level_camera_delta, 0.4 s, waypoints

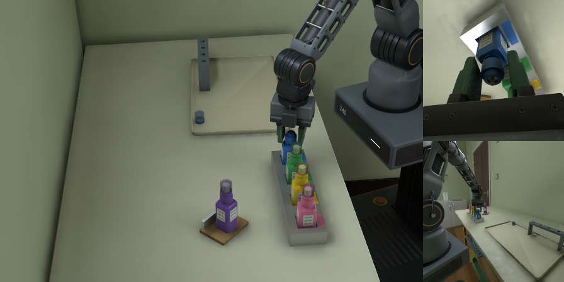R 162 978 1369, 0 100 0, 96 0 -29, 37. Base. Camera 1082, -2 58 81, 100 3 0

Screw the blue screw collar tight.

R499499501500396499500 B500500500
